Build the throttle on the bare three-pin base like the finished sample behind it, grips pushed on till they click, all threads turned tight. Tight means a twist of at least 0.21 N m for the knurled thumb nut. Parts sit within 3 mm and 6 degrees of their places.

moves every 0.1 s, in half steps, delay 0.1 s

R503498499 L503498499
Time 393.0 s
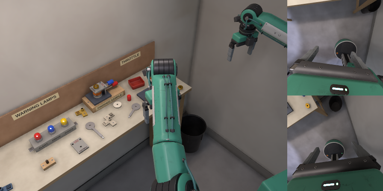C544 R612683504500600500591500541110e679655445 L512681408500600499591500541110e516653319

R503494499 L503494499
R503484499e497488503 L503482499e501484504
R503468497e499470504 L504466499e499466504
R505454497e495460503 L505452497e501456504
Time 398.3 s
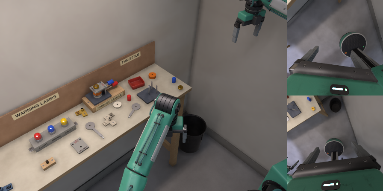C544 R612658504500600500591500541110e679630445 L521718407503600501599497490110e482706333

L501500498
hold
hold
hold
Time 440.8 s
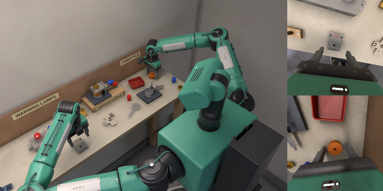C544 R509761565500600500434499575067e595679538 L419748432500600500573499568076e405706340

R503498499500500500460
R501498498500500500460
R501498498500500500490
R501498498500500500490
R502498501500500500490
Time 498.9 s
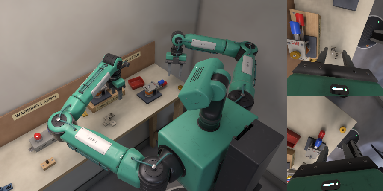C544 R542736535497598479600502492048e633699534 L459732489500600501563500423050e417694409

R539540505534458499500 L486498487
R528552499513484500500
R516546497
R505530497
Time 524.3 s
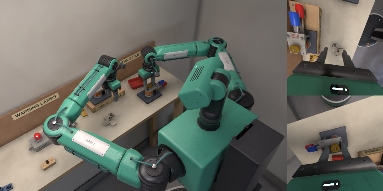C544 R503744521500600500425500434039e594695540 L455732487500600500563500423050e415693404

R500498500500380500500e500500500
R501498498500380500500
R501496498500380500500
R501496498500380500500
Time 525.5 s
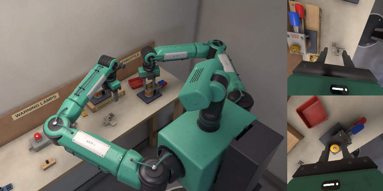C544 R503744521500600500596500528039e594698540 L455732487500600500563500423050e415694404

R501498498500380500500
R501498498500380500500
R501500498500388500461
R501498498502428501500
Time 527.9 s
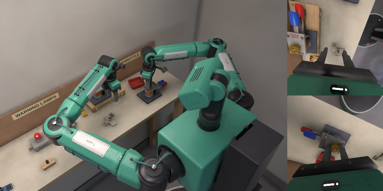C544 R503744521500600500458500409027e594696540 L455732487500600500563500423050e415693404

R503498499500620500500
R503498499500620500500
R503498499500622500500e496490499
R503498499500620500500
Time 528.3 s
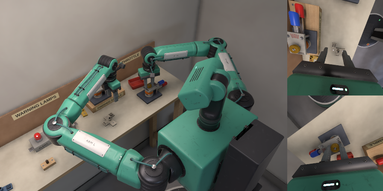C544 R503744522499600500403500477027e594695540 L455732487500600500563500423050e415693404

R503498499500620500500
R503498499500620500500
R503498499500612500500
R501498498500570500500
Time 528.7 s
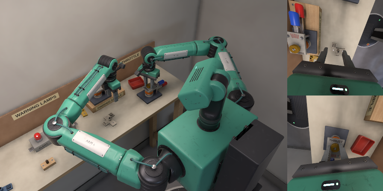C544 R503744522500600500421500561027e594693540 L455732487500600500563500423050e415694404

R501498498500526500500
hold
hold
R503498499500500500512
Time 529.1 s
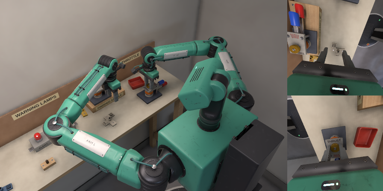C544 R503744522500600500435500576027e594693540 L455732487500600500563500423050e415693404

hold
hold
hold
R499498496500492500500
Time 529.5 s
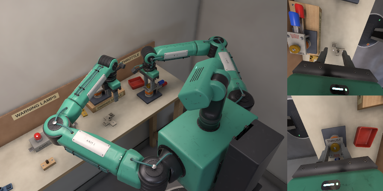C544 R503744522500600500435500576039e594693540 L455732487500600500563500423050e415693404

R499498496500450500500e498496499
R501498498500404500500
R501498498500384500500
R501498498500380500500
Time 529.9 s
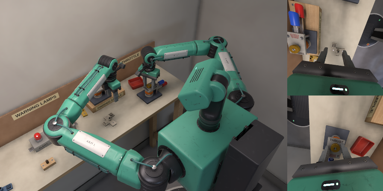C544 R503744521500600500408500538039e594693540 L455732487500600500563500423050e415694404

R501500498500380500500
R501498498500380500500e496504501
R501498498500380500500
R501498498500380500500
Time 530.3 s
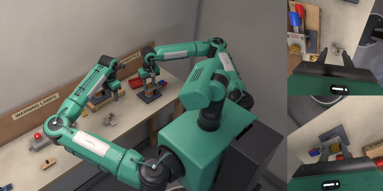C544 R503744522500600500412500452039e594695540 L455732487500600500563500423050e415694404

R501500498500380500500
R501498498499380502500
R501498498499380502500e500502500 L501498498
R501498498502380501500
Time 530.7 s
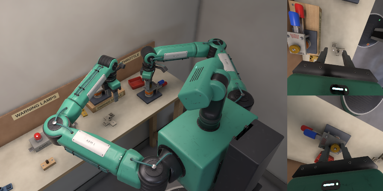C544 R503744522500600500483500401039e594697540 L455732487500600500563500423050e415693404

R501498498502380501500
R501498498500380500500
R501498498500380500500
R501498496500380500500e494504500
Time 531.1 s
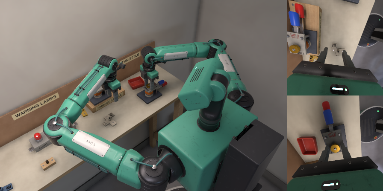C544 R503744522500600500567500425039e594697540 L455732487500600500563500423050e415694404

R501498496500380500500
R501498498500378500500
R501500498500378500500
R501498498500380500500e498498499
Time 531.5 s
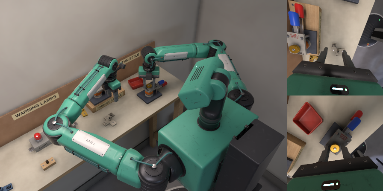C544 R503744522500600500600500506039e594698540 L455732487500600500563500423050e415693404

R501498498502380501500
R501496498502380501500
R501496498500380500500
R501498498501390498461
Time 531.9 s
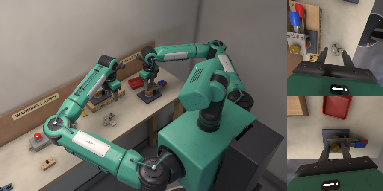C544 R503744522499600500557500582039e594699540 L455732487500600500563500423050e415694404

R501498498500430500500
R501498498500474500500
hold
R503498499500508500500
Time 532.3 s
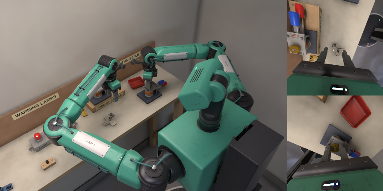C544 R503744521500600500518500598027e593700540 L455732487500600500563500423050e415694404

R503498499500550500500
R503500499500596500500e500492500
R503500499500618500500
R503500499500620500500
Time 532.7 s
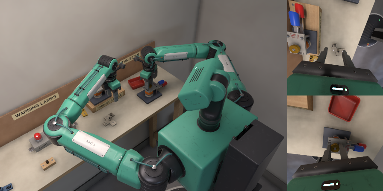C544 R503744521499600500561500579027e594699540 L455732487500600500563500423050e415694404

R503500499500620500500
R501500498500620500500
R501500498500622500500e498492499
R503500499500622500500
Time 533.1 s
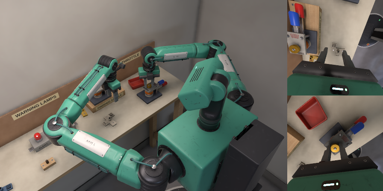C544 R503744522499600500600501502027e594699540 L455732487500600500563500423050e415694404

R503500499500620500500
R503500499500620500500
R503500499500620500500
R503500499500620500500
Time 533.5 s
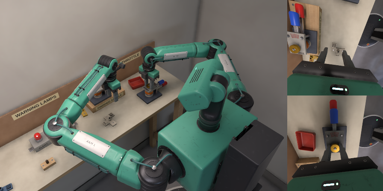C544 R503744521500600500563501423027e594697540 L455732487500600500563500423050e415694404

R503500499500620500500e500492500
R503500499500616500500
R501500498500588500500
R501500498500556500500
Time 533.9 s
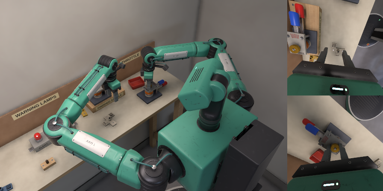C544 R503744521500600500483500401027e594696540 L455732487500600500563500423050e415694404

R501498498500532500500
R501498498500498500500
hold
hold
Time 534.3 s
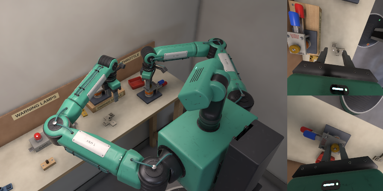C544 R503744521500600500470500405027e594696540 L455732487500600500563500423050e415694404

hold
hold
R501498498500512500500
R501498498500526500500
R501498498500534500500
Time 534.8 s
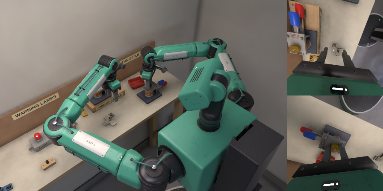C544 R503744521500600500465500406027e594696540 L455732487500600500563500423050e415694404

R501498498500532500500
R501498498500520500500
hold
R501498498500504500500
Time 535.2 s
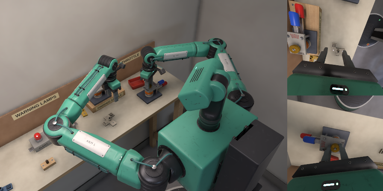C544 R503744521500600500450500413027e594696540 L455732487500600500563500423050e415694404

hold
R501498498500504500519
hold
hold
hold
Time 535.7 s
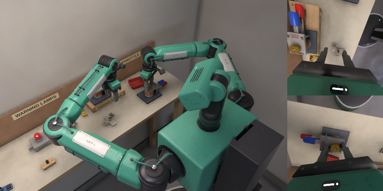C544 R503744522500600500448500414046e594696540 L455732487500600500563500423050e415694404

R501496498
R501486498500498500500
R501470496500496500500
R504440493
R510410489
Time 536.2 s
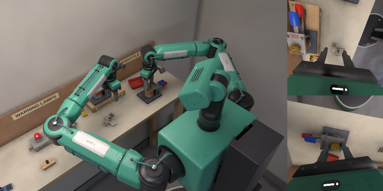C544 R503741521500600500449500414046e593695540 L455732487500600500563500423050e415694404

R515388480e503444492
R522378474500498500540e501438490
R525380470500500500540e508422484
R522394472500500500540e511414479
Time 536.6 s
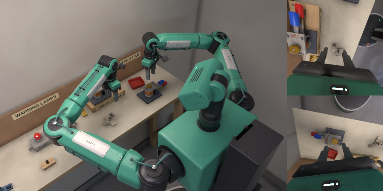C544 R506719518500600500450500413056e594684538 L455732487500600500563500423050e415694404

R517434480501500498532e510438482
R510476489e505472491
Re501494498
hold
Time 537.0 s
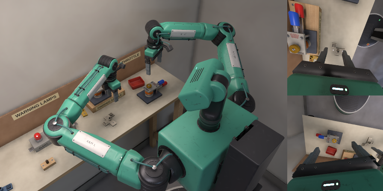C544 R510705514500600500450500413110e597670535 L455732486500600500563500423050e415694404

R501498498
hold
hold
hold
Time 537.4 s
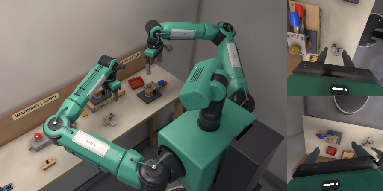C544 R510705514500600500450500413110e597670535 L455732487500600500563500423050e415694404

hold
hold
hold
hold
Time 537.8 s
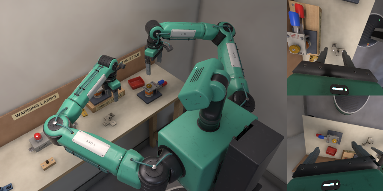C544 R510705514500600500450500413110e597670535 L455732487500600500563500423050e415694404

hold
hold
hold
hold
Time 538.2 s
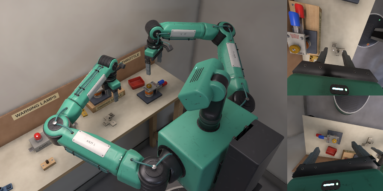C544 R510705514500600500450500413110e597670535 L455732487500600500563500423050e415694404

done
